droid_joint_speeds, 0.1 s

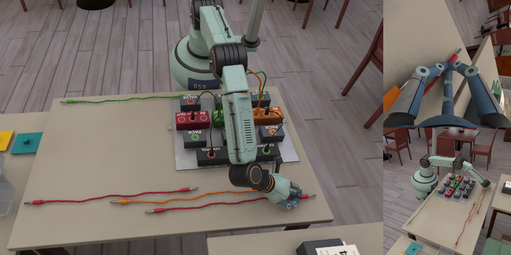R joints -10 70 50 56 65 -58, 615 306 16, -9 76 -64, 82 42 38, 3, tips 0 -7 147, 7 5 147, -9 9 148. Torso joints 283. Base. Camera 1067 -35 884, -65 -1 -76, -3 100 1

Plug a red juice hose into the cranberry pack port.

[0.00, -0.11, 0.09, 0.00, 0.01, 0.00, 1.00, 0.000, 0.010, 0.002, 0.000, 0.000, 0.000, 0.000, 0.000, 0.000, 0.000, 0.000, 0.000, 0.00]
